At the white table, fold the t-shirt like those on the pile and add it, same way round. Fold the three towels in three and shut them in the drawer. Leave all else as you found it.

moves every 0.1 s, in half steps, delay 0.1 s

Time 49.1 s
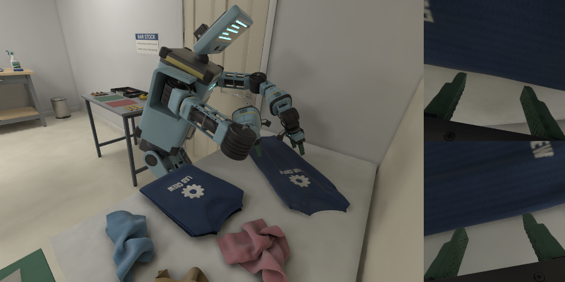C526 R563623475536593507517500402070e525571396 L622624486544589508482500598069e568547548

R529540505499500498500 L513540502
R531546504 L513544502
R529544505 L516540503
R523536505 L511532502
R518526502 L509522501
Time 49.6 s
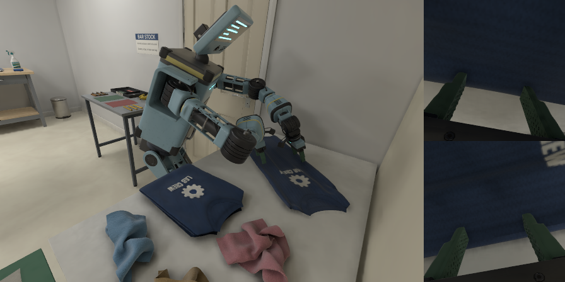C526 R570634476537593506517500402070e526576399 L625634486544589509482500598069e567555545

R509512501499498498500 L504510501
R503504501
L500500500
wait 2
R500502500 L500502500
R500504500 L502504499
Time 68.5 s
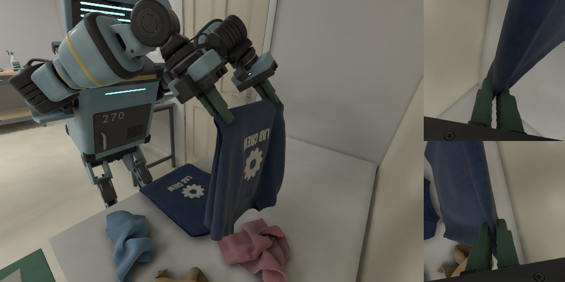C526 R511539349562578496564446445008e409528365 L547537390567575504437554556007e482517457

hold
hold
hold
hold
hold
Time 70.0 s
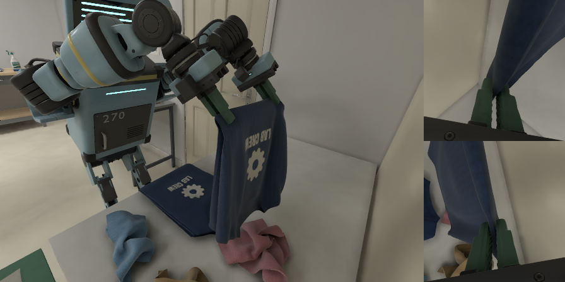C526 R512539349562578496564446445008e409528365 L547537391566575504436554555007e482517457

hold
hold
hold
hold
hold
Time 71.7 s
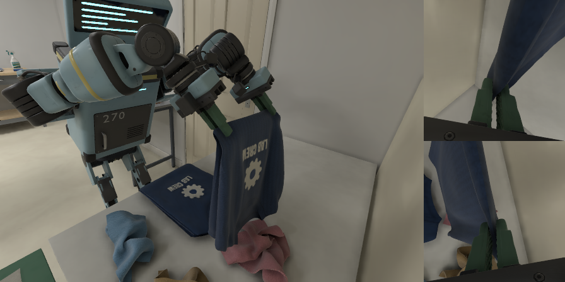C526 R511548352563578496564446446008e405535360 L547547393567574503436555554007e492516466

R477544527 L475546529
R470538532 L470538532
R466532534500500500500 L466532534
R463526534 L462526536
R459524536 L460524537502500501500
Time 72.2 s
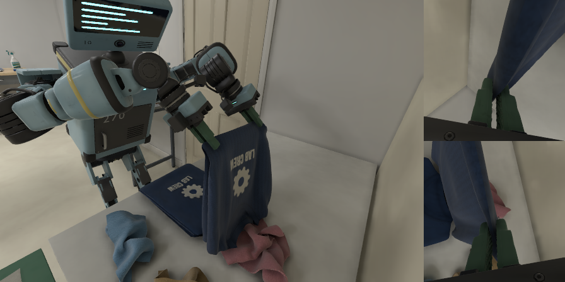C526 R504560359563577496564445446008e397543354 L540559401567574503436555554007e500515476

R457522535500500503500 L459522536503500503500
R456520536 L457520537
R459520536503500503500 L459520536
R460524534 L460524534503498503500
R461530533 L461530533
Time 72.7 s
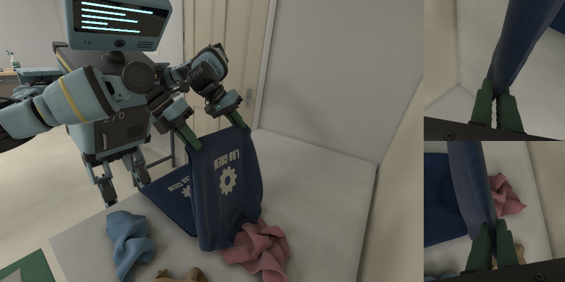C526 R493566369562578497565446446008e389546349 L528565411566575503436554555007e504513484

R463534531502500501500 L461534533
R465536528 L466538531500500503500
R465538528502500504500 L467538530502500504500e505502510
R467542527 L468540528
R467542527 L467540527502500501500
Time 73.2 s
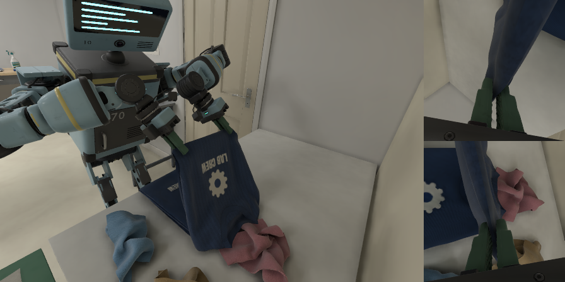C526 R483575378561579498565448445008e382551346 L519574419564576505435552555007e506514488

R469542526502500501500 L468544528
R471544525 L469544526503500503500
R471544525502500501500 L469544526
R468544525503500503500 L468544525
R468544525 L468544525502500501500
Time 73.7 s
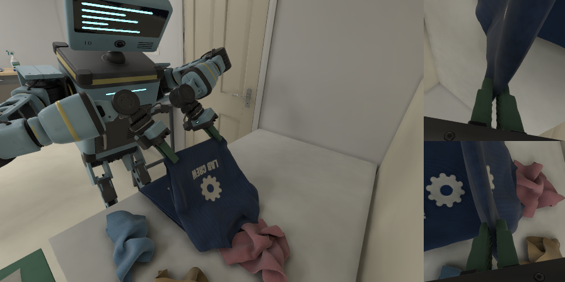C526 R475587385560580499566449444008e378558345 L510586427563577506434550556007e508518488

R469544526502502501500e484516500 L469542526503500503500
R469544526 L469542526
R469542526502500504500 L469542526502500501500
R467544527 L467544530503500503500
R468542525 L468540528
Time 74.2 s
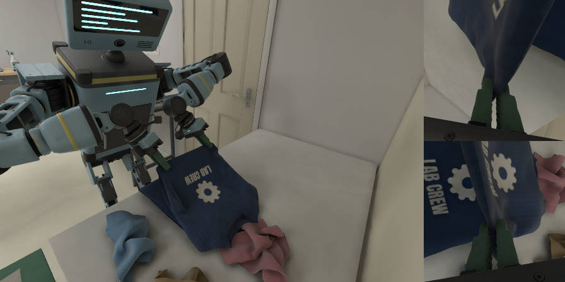C526 R466599392558581500567452443008e374563345 L501598434562578507433548557007e509523486

R467542527502500501500 L468542528502500501500
R468544528503500503500 L467542527502500504500
R469542526 L467542527
R469542526502500501500 L469542526502500501500
R467544527503500503500 L469542526503500503500e494526479
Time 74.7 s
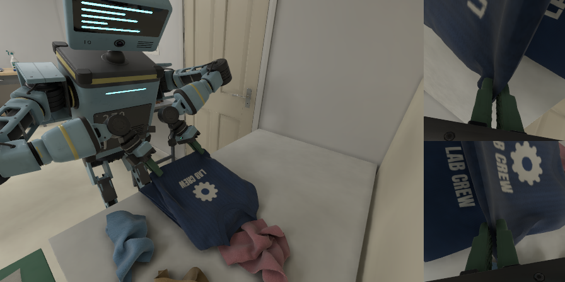C526 R458610399557582501568454443008e370570346 L493609441561579508432546557007e510529483

R467544527e490524505 L468542528e494524482
R468544525500500503500e489522507 L468542528
R471542525500500503500e489524509 L469542526502500501500
R471542525503500503500 L471542525503500503500
R472538523503500503500 L472538523503500503500
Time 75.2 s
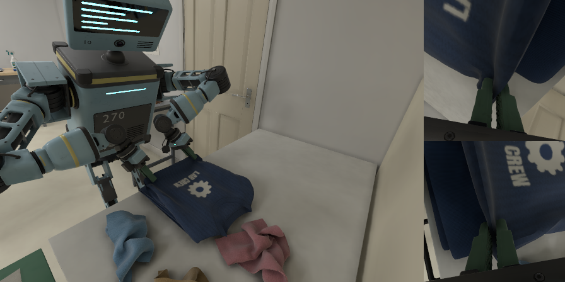C526 R449622406555583502569456442008e367577348 L484620448560580509432544558007e508537478

R477530517 L477530520
R483524514 L483522514
L491512508
R493508505
R495506503502500504500
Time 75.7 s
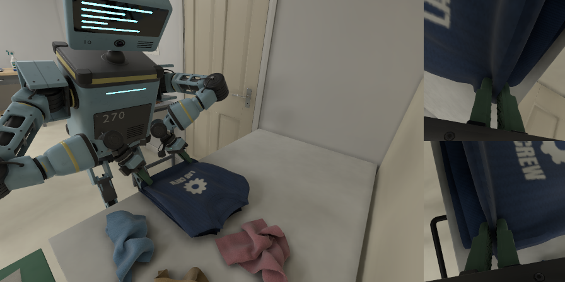C526 R444628410556583503569456442008e364583350 L479627452559580510431544558009e507543474

hold
hold
R496502502502500504522 L499498502502500504521
R496500502 L499496502
R500496500 L499496502502500501500
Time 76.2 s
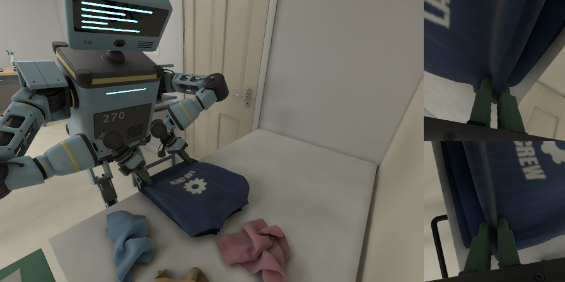C526 R444628411555584503569457442016e364583350 L479627452559580510431543558008e507543475

L501496498500500500508
R498490499503502505500 L495490496
R496482499509504511503 L489482498
R493470499514506517500 L481474497
R489462498516506521503 L478466495500500500505
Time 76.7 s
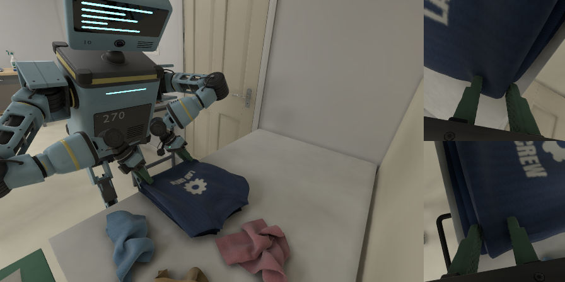C526 R443626411551586505570462439033e365581349 L478625452558581510431542559031e507542475

R487450491512502523500 L481452494502502501500
R485442484506496524500e516444485 L489444498503506503500
R486444483497488519500 L503450503505516507500
R490454484492478512500 L515462505508526509500
R492466485490474505500 L522472505509530511500
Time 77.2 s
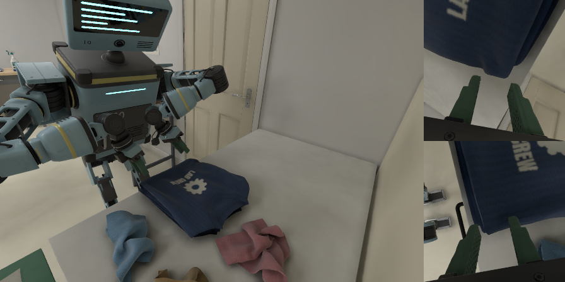C526 R439613408533594512576481438036e369569346 L474613452556582508434539563036e507534476

R493474484490474502500 L520478504508532512503
R495480485490474502500 L520480504508532512500
R496482486490472502503 L520482504508532512500
R496482486492474501500 L520486504508532512500e517478560
R493482486492474501500 L521488503508532512500
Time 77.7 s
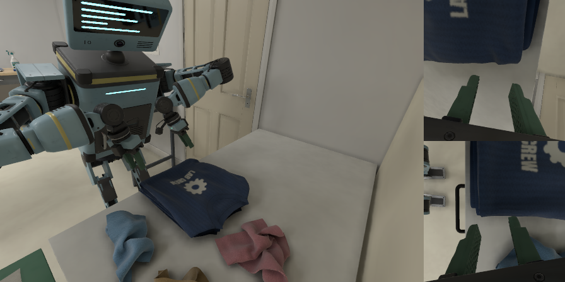C526 R438606404527596510590479461038e368562344 L480606453549587499452527583039e513527492

R493484486492474501500 L521488503508530512500
R496484486493476502500 L521488503508530512500
R495484485493476502500 L523486501508532512500
R493482484493476502500 L523486498508532509500
R493480481493478505500 L522488495508532509500
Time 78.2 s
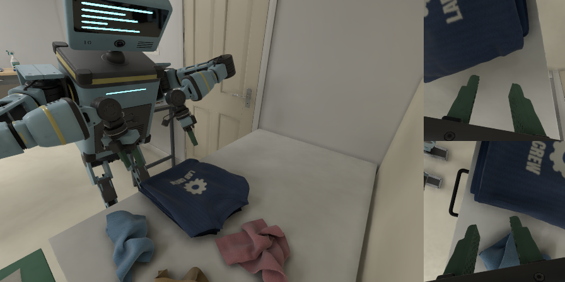C526 R436601400524597510596478485039e366558343 L486603454538592493477517596039e516524508

R491480479493480505503e493476496 L525488492508532512503
R490480478493482505500 L529486491508532512500
R488480477495482506500 L529486491508532512500
R488480477493482508500 L530488489509532511500e499498526
R490482475493484508500 L532490488509532511500e499494520
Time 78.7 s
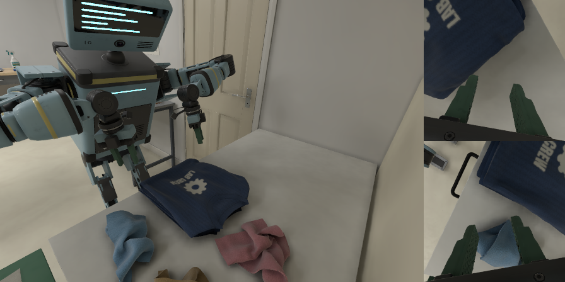C526 R434596394518598508598482505042e364553342 L493599452525596491505508600042e517524520

R490482475493484508500 L533490489508530512500e500502518
R488482477495484509500 L533490489508530512500
R488484477496486507500 L535492490509532511500
R488482474496486507500 L536490489508532509503
R487484473495488509500 L537492487508532512500
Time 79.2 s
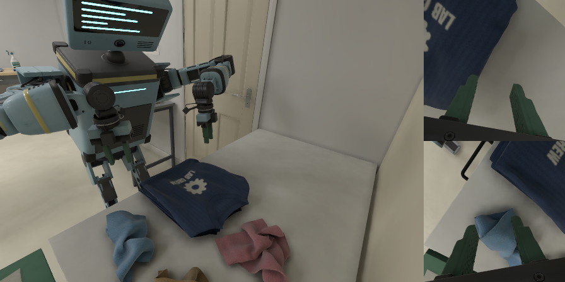C526 R431591388510599505597489520042e362549342 L502596449513599493533502594042e517525524

R488486474495488509503 L537492487508532512500
R487488475497488510500 L536494489507530511500
R487488475498490509500 L535496490508528509500
R490490481496494507500 L529498491506522508500
R495494485498496506500 L522498493505516507500
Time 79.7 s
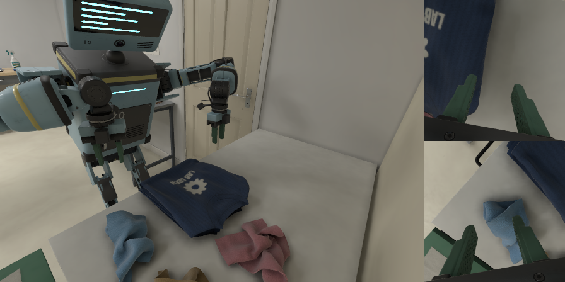C526 R427587381501600502595498532045e361547342 L512594446501600498558501581045e518527522

R497496492 L511498496503510503500
L504500498
L500500500
hold
L502500501
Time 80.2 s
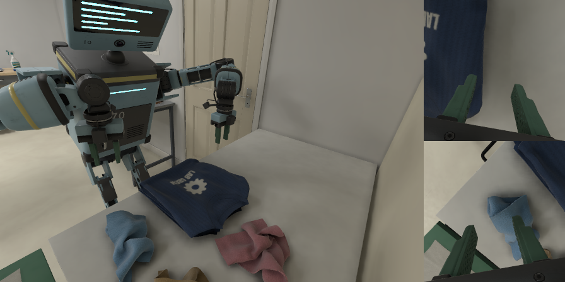C526 R426586378499600501594501533045e360547342 L515594444498600501565500576045e518528520

L508504499497498500500
L518508500496498502495e499502504
L526514501495500503500
L533518499493500505493
L535524499492500506500
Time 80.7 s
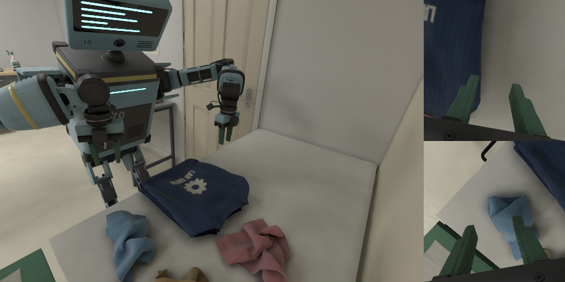C526 R426586379499600501594501533045e360546342 L519596445497600498564504576036e519529522

L538522496490500505496
L538524496492500506500
L536526494492500506496
L534530495490500505500
L534530495490500505497
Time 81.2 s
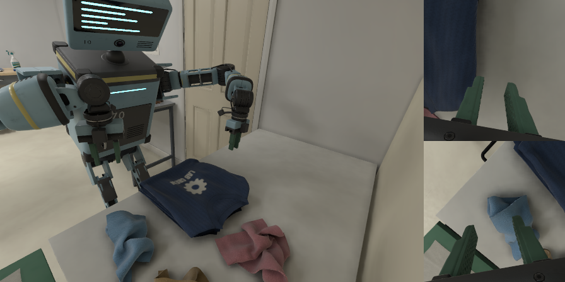C526 R426586379499600501594501533045e360547342 L529603443491599490564513576027e520535523

L534530495493500505500
L532534493493500505497
L528536492493500505500
L525538492495500503500
L522540493496498502500
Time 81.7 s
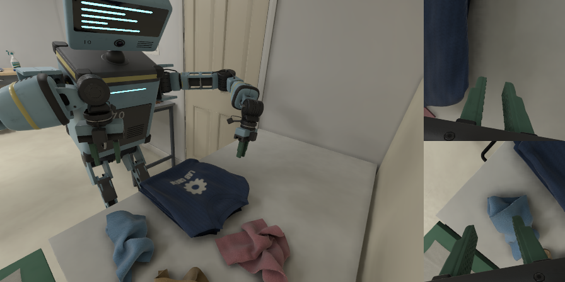C526 R426586379499600501594501533045e360547342 L538612442486598484563522575021e520542522

L518542494496498502500e501518490
L512544495e500516487
L507544495
L502546491
L499544486
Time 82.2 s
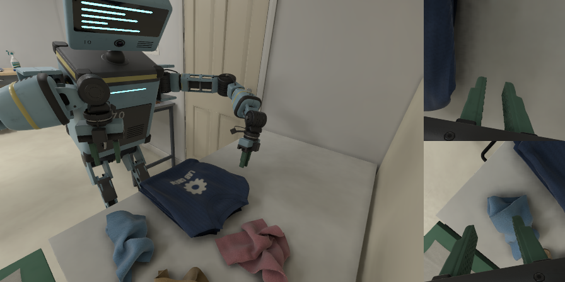C526 R426586379499600501594501533045e360546342 L541623440485597482562524575021e521547519

L497542479
L494536474
L488522468
L480508465
L474500462
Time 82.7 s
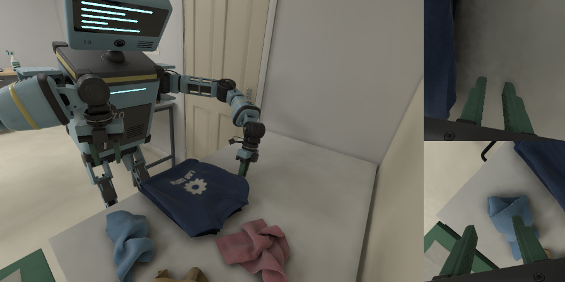C526 R426586379498600501594501533045e360547342 L539632433485597481562524575021e520553511

L470496464
L469490466
L470484467
L473486467e495484478
L476492469
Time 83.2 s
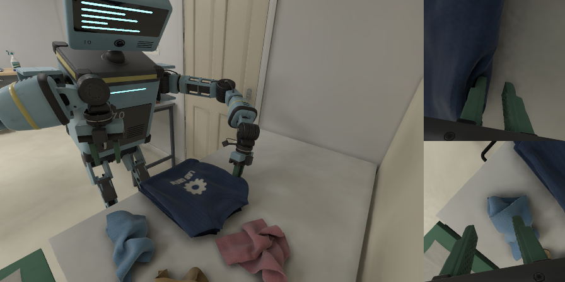C526 R426586379499600501594501533045e360547342 L531630423485597481562524575021e519552505

L480496475
L484496481
hold
L497500497
hold
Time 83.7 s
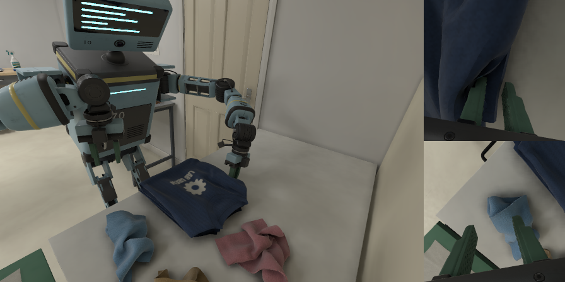C526 R426586379499600501594501533045e360547342 L527629419485597481562524575021e518551500

hold
L506502508
L515500516500502500500
L525498526
L530498533
L530498539
L529494543
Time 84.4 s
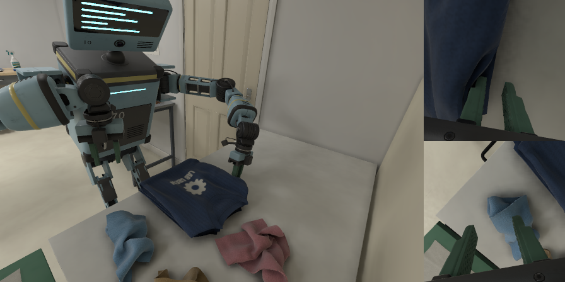C526 R426586379499600501594501533045e360547342 L532629424485597482563524574021e519551504

L525488545
L518484547
L512476544501502498500
L510468540504502498505
L508460536505500497500
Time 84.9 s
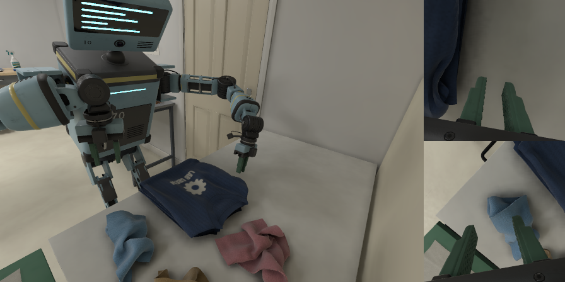C526 R426586379499600501594501533045e360547342 L538625436485597482563524574021e521549515

L505458534505500497503e499468528
L504456532505500497500
L502456531
L500456531504500498500
L495456530504500498505
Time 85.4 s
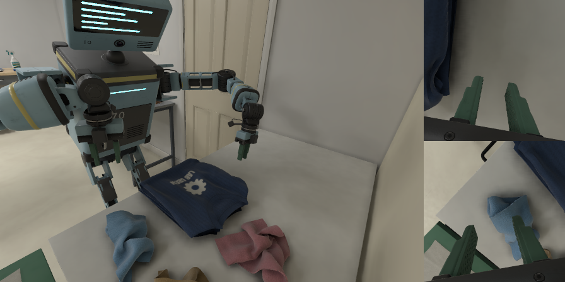C526 R426586379499600501594501533045e360547342 L539614445488598486564519575029e520542524

L489456528503500497500
L484458528503500497500
L479458527
L477460527503500500505
L475464523
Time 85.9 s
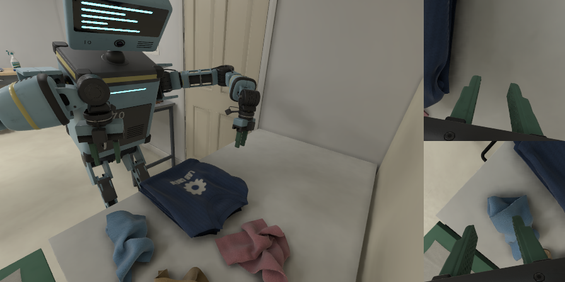C526 R426586379499600501594501533045e360547342 L536602453491599488564515575034e519537533

L475468520e492482528
L479474516
L482480511
L490490505
hold
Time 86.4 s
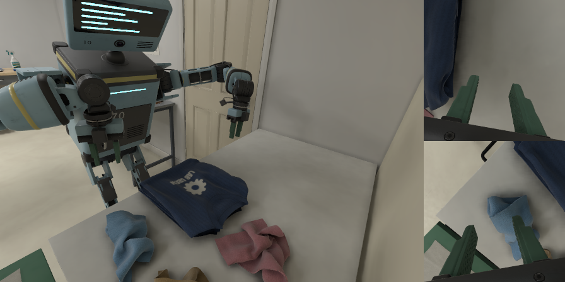C526 R426586379499600501594501533045e360547342 L530594458491599489564514575039e517533539

hold
R507502495500510500500 L500500500501500498500
R513502488500522500500
R520500480500536500500
R525500474499544502503
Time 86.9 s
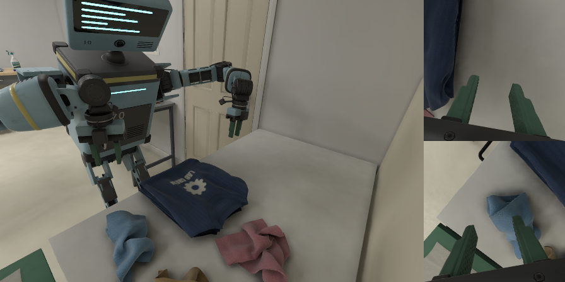C526 R427586377499600501597501526045e361547342 L529594458491599489564514575039e517533539

R530502471499550502500e513496500
R532504469498554499500e510494501
R532506469498556499500e514496502
R533508468498556499500
R534508466498554499500
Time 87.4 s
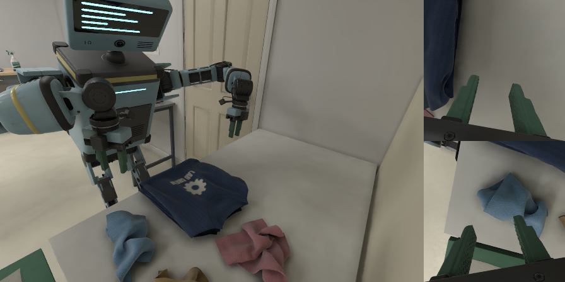C526 R435587370499600501598501479048e365546342 L529594458491599489564514575039e517533539

R534508466500554500503
R534510466500556500500
R536512465498556499500
R537514463498554499500
R540516463498554499500
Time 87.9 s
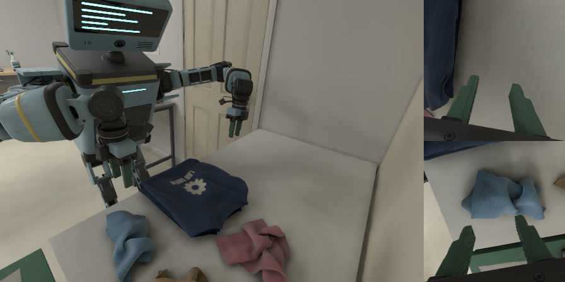C526 R445590360500600501574501433051e371547343 L529594458492599489564514575039e517533539

R540520463497554497500
R540524463497554495503
R537530463499554492500
R534536466498554490504
R534540469498554487500e510512503
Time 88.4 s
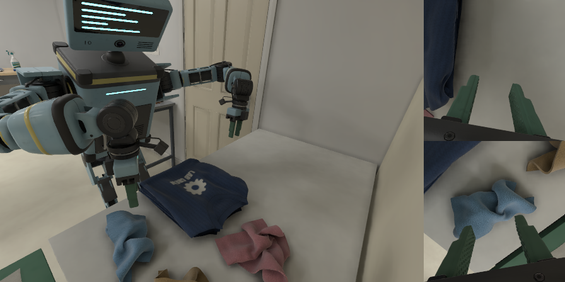C526 R455596350503600499531498405051e377550345 L530594458491599489564514575039e517533539

R534540469499554486505
R533542468497554485500
R532548469496552483500 L500502500
R530548471496552483500
R529548472497552482500
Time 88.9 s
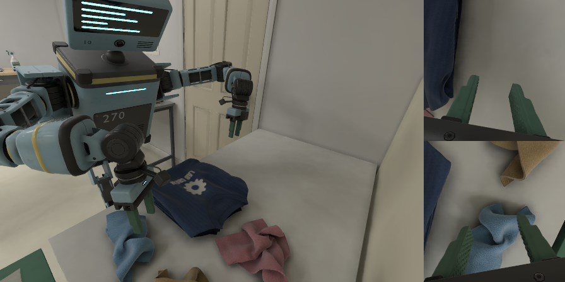C526 R464607342514599493481495402056e379555346 L529594458491599489564514575039e517533539

R528548474496550483500
R525544474497546485500
R520536480498536487500
R513528485498526490500
R508514491497514495500
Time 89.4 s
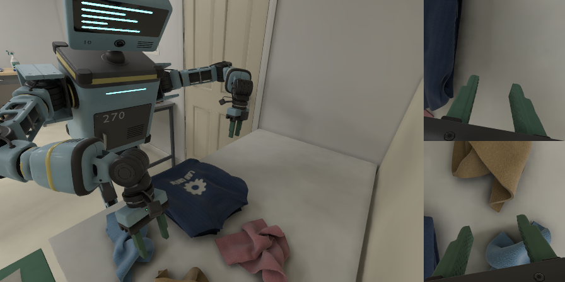C526 R471619335522596482441499419056e382562347 L530594458491599489564514575039e517533539

R503504497
R502500501
hold
R500502500
R503510497
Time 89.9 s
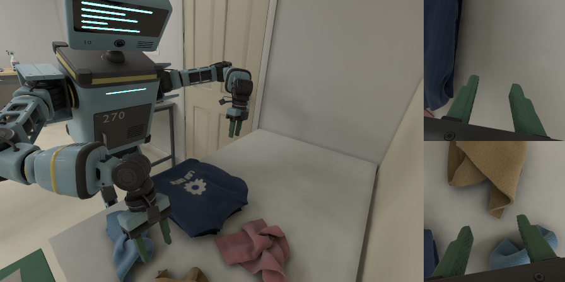C526 R472621334524595479436499423056e382563348 L529594458491599489564514575039e517533539

R504524495
R508538494501500498500
R512550489
R513556488
R513554490500502500500
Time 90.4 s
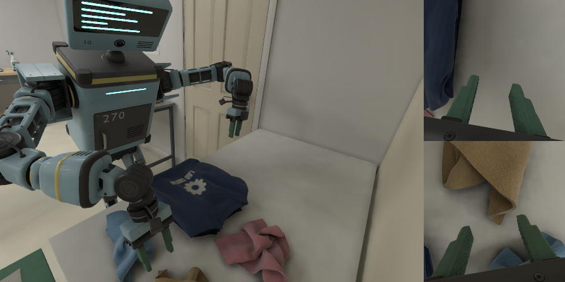C526 R474629332524595480436500423056e384567349 L529594458491599489564514575039e517533539

R509542492
R507528495500500500500
R503514497
R501506498
hold
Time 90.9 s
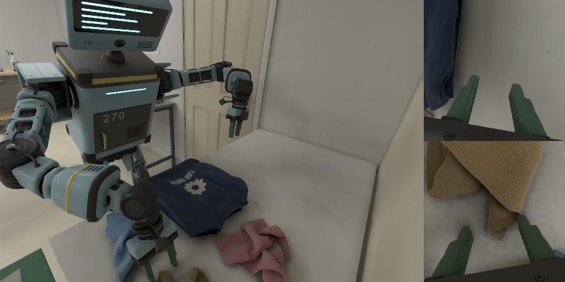C526 R476639331524595480435500424056e388571352 L529594458491599489564514575039e517533539

hold
hold
R500502500
R501506498
R503510497
R503510497
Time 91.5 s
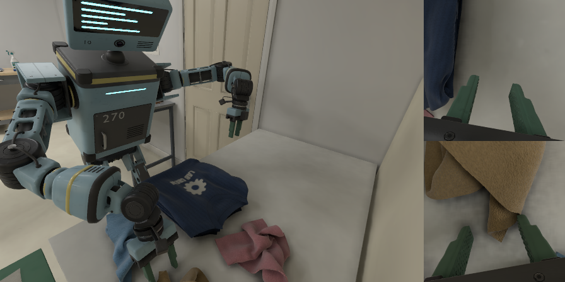C526 R477640330524595480435500424056e389572353 L529594458491599489564514575039e517533539

R501510498
R501508498
R500500500
hold
hold
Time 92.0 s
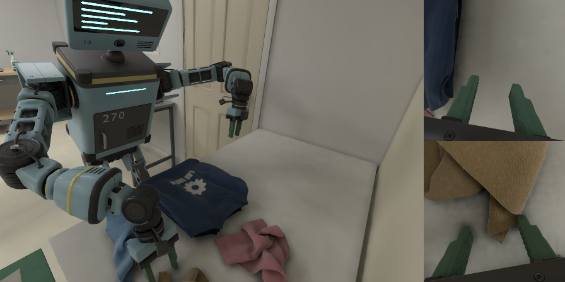C526 R477640330524595480435500424056e389572353 L529594458491599489564514575039e517533539

hold
hold
hold
R500502500500500500474
hold
hold
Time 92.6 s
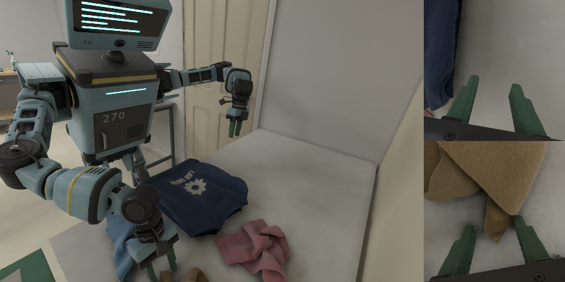C526 R477640330524595480435500424041e389572353 L529594458491599489564514575039e517533539

hold
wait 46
R500500500500500500490
R500500500500500500490
R500502500500500500490
R500502500500500500490
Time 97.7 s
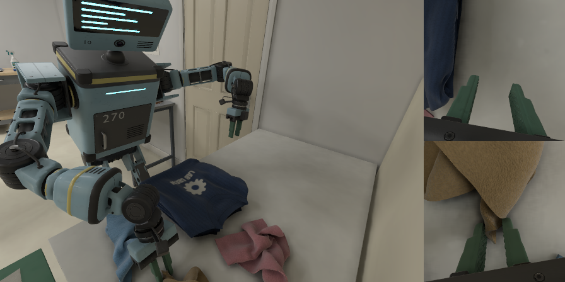C526 R477640330524595480435500424021e389572353 L529594458491599489564514575039e517533539

R500502500502500501492
R500500500502500501494
hold
hold
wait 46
R504482498501498498500
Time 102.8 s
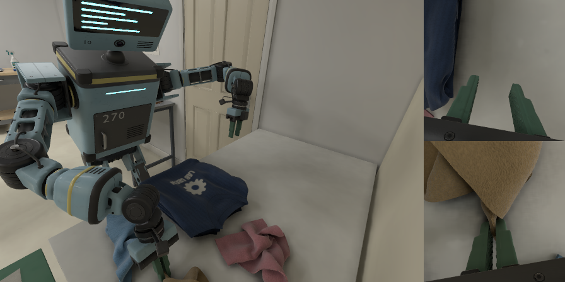C526 R477640330523595480435500424006e389572353 L529594458491599489564514575039e517533539

R507458495501494498500
R509434489498492499500
R509420489500490500500
R511408491500486500500
R511402493499482502500
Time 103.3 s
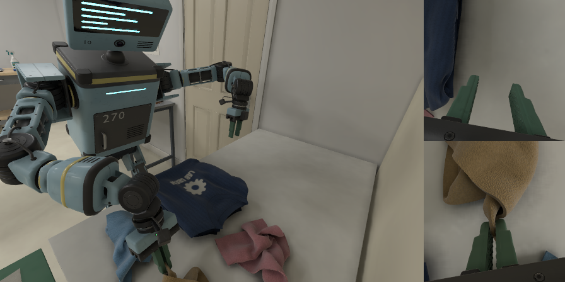C526 R479628328525595482440500420006e389567351 L529594458491599489564514575039e517533539

R511398493496480502500
R510398495495478503500
R508398497493474505490
R510398495490472505500
R510398495490470505500
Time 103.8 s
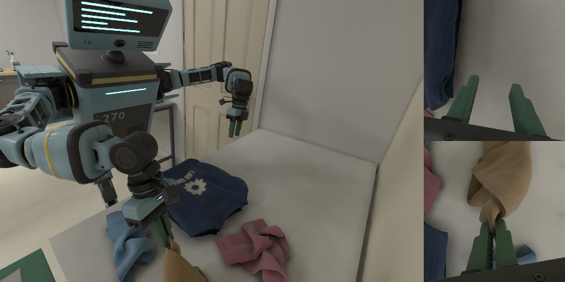C526 R481600326526595483457496410005e391554350 L529594458491599489564514575039e517533539

R507400495490470505500
R505398497489468507500
R505398497489468507500
R504398498489468507500
R503398500486468507500
